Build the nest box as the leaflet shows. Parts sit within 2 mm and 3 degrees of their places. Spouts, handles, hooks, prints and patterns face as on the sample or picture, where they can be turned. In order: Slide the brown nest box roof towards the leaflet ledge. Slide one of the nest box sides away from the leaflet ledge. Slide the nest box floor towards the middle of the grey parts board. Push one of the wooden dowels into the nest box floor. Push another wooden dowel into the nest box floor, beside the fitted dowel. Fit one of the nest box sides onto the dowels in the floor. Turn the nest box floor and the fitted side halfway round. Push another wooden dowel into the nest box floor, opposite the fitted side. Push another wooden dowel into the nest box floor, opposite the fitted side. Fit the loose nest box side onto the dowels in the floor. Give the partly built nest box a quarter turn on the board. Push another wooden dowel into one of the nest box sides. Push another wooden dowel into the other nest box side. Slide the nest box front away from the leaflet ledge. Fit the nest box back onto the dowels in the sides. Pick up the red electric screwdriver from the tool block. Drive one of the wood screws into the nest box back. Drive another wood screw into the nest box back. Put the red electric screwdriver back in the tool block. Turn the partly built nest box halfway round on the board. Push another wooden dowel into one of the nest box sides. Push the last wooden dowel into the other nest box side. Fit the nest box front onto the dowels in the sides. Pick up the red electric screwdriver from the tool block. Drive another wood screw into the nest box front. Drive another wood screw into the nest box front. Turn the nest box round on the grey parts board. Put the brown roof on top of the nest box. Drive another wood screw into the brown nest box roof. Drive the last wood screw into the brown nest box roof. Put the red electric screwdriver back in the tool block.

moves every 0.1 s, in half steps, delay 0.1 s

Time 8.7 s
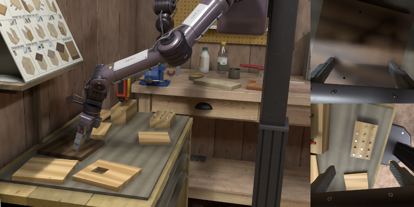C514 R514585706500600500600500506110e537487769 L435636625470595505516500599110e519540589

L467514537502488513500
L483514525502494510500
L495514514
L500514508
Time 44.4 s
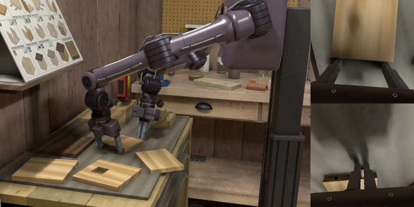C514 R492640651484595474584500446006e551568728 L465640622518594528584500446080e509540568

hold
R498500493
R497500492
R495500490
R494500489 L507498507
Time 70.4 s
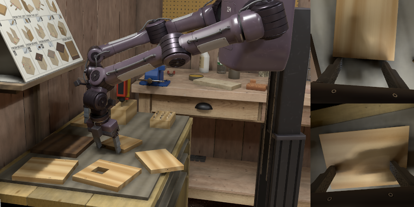C514 R435637702494600502531500595110e507538703 L463640621518594528585499447080e521541588

R490518421
R497518425501502501500
R504518423500506500500
R522518431498514496500
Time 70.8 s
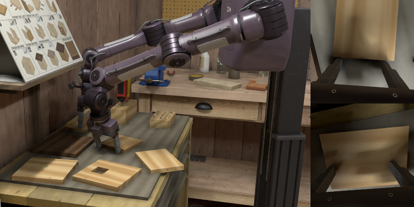C514 R432637688493600502533500594110e505539694 L463640621518594528585499447080e521541588

R539520438498520493500
R557520449495522490500
R573520458495520488500
R577520465495516490500
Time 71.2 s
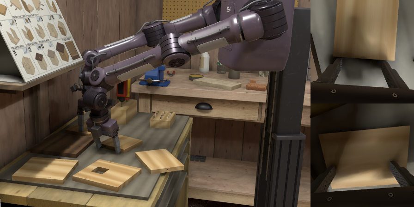C514 R439637676498600501546500589110e505539694 L463640621518594528585499447080e521541588

R571518475498514496500
R557518481500510497500
R540518488500506497500
hold
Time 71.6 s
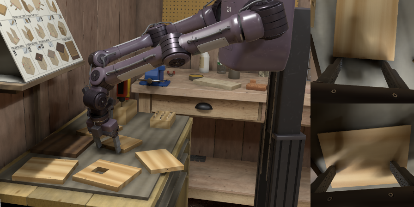C514 R451637670500600500554500584110e510542707 L463640621518594528585499447080e521541588

R514518499
hold
hold
R514518499498506496500
R518518498498514496500
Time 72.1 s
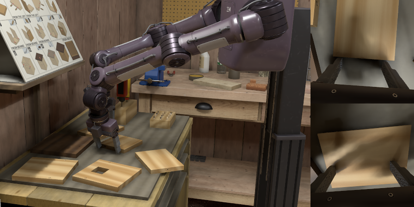C514 R451637670500600500555500584110e510542707 L463640621518594528585499447080e521541588

R527518494500524497500e506508503
R534518493500532497500
R538518491500536497500
R535518491499534499500
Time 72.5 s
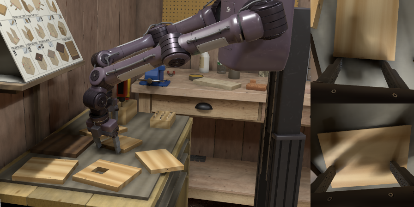C514 R455637669500600500570500571110e512544710 L463640621518594528585499447080e521541588

R529518494497524497500
R522518496497516497500
R518518498
hold
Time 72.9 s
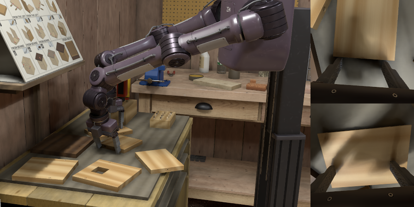C514 R458637668500600499581500559110e513545711 L463640621518594528585499447080e521541588

R514518499499502499500
hold
hold
R520518502497510497500
R527518506497520497500
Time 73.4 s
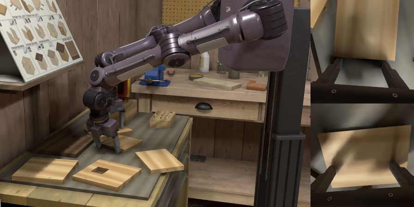C514 R458637667500600500582500558110e513545711 L463640621518594528585499447080e521541588

R536518514499534499500
R542518519499546499500
R542518519499550499500
R539518519499548499500
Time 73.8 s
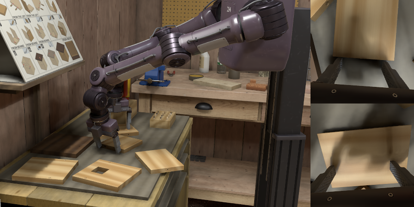C514 R465637670500600499594500533110e517547717 L463640621518594528585499447080e521541588

R533518514499538499500
R525518511500526500500
R516518506500514500500
hold
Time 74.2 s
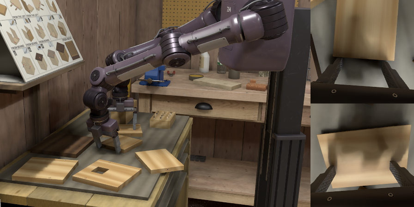C514 R469637672500600499600500509109e521548722 L463640621518594528585499447080e521541588

hold
hold
R517518505499510499500
R526518507499520499500
R540518509500534500500
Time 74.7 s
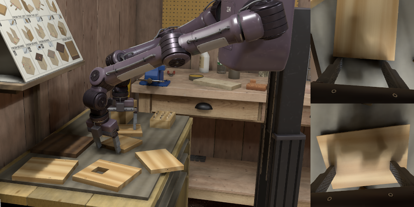C514 R470637673500600498600500506110e521548722 L463640621518594528585499447080e521541588

R551518509500544500500
R559518497500546500500
R568518481500546500500
R575518471499544501500
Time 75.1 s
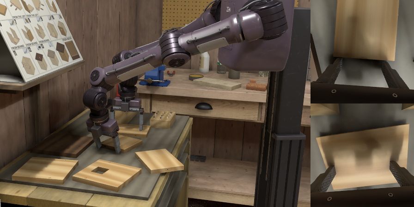C514 R478637673499600498597500477109e526550727 L463640621518594528585499447080e521541588

R577518465499542501500e516508509
R576518463499542501500e507502507
R576518463500544500500
R574518462500544500500e510518495
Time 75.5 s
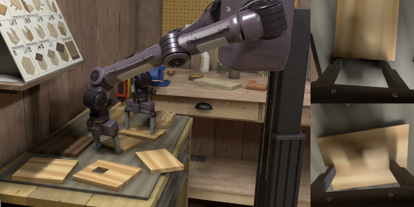C514 R492637667498600498585500448109e529551730 L463640621518594528585499447080e521541588

R574518456499544501500e501510490
R569518460499546501500e491504486
R570518458500546500500e488510481
R565518464500544500500e486510477
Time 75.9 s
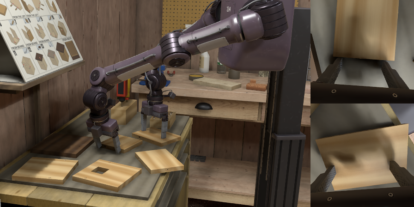C514 R506637658497600498564500423109e529552728 L463640621518594528585499447080e521541588

R558518469500540500500e483506477
R545518476500530500500e485504478
R532518486500520500500e493506483
R522518493501510499500e498506490
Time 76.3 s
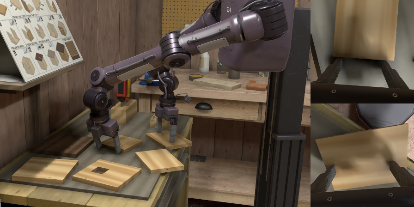C514 R517637651497600499540500408109e525552723 L463640621518594528585499447080e521541588

hold
hold
hold
R507508501
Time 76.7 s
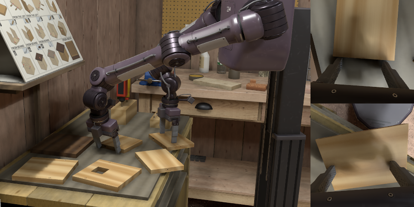C514 R519637650497600499536500407109e524552722 L463640621518594528585499447080e521541588

R507496501e490490499
R507476501e480474498
R503456500e476464497
R503458500e479466497
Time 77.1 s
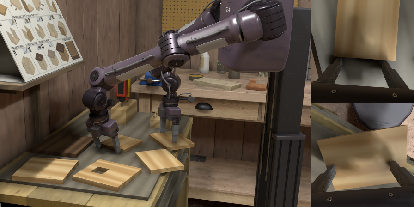C514 R519634650497600499536500407110e521548722 L463640621519594528585499447080e521541588

R503472500e484476497
R501486499e491488498
hold
hold
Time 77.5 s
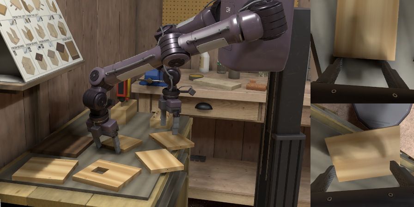C514 R520629650497600499536500407110e519545722 L463640621518594528585499447080e521541588

R504500498
hold
R501498496 L507498493 B500500499
R501498493 L508498488500498500500 B500500497
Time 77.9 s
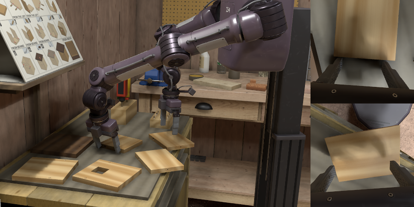C514 R520629650497600499536500407110e519545722 L463640621518594528585499447080e521541588

R499500489500498500500 L506498484 B500499494
R498500487500496500500 L507496480500496500500 B500499492
R499500486500496500500 L507496477500496500500 B499499490
R499498483501494501500 L508496473501496501500 B499499488
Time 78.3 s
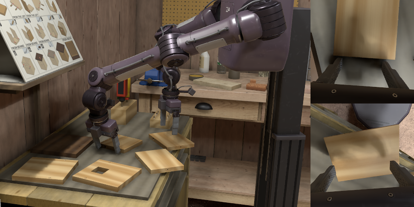C514 R519629650498600499536500407110e520545722 L463640621518594528585499447080e519541588

R499498480501494501500 L508496467501494501500 B499498486
R496498478500494500500 L509496463500494500500e497504473 B499498485
R494500476499494501500 L511498464500494500500 B499498484
R494500476499494501500 L511498464500494500500 B500498483
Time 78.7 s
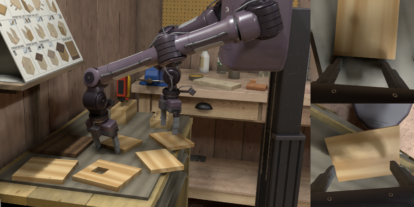C514 R520629650497600500536501407110e521546721 L463640621518594528585499447080e517541586

R497500473500494500500 L509496460500492500500 B500498483
R496498475500492500500 L509496460500492500500 B499498483
R497498476500492500500 L508496459500494500500 B499498483
R499498477500494500500 L509498463500494500500 B499498483
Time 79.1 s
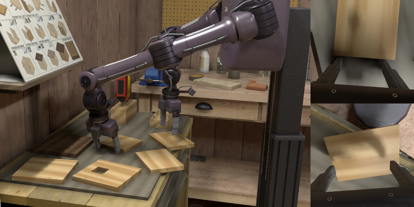C514 R519629650497600499536500407110e524547722 L463640621518594528585499447080e513542576

R497498479500494500500 L508498467500494500500 B499499485
R496500480500494500500 L507498471500494500500 B499499486
R496500483500496500500 L506498473500494500500 B499499488
R498500485500496500500 L504498474 B500498489
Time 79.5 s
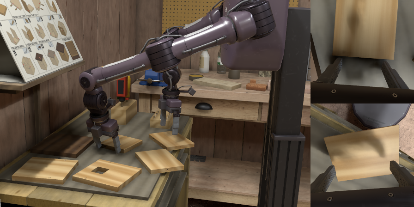C514 R520629650497600499536500407110e527548722 L463640621518594528585499447080e511543570

R499498489 L505498480500496500500 B500499491
R501498493500498500500 L505498488 B500499493
R501498493 L504498490 B499499496
hold
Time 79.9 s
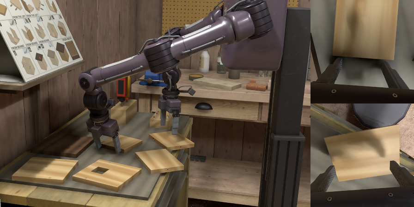C514 R519629650497600499535500406110e528548722 L463640621518594528585499447080e510543569

R503500500
hold
hold
hold
